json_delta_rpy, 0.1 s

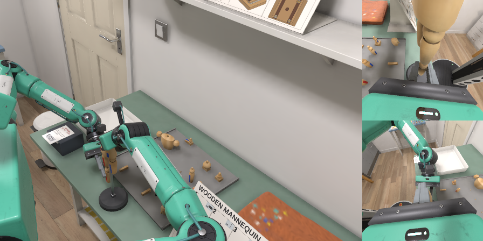R 384 230 1080, -27 78 -57, 94 33 0, 0. L 382 236 912, 9 -81 -58, -100 -9 -3, 21. Base. Camera 247 -639 1795, 34 73 -60, 92 -39 5

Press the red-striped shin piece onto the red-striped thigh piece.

{"right": {"grip": 0.01}, "left": {"position": {"x": 0.1, "y": 0.2, "z": 1.4}, "grip": 0.00}}
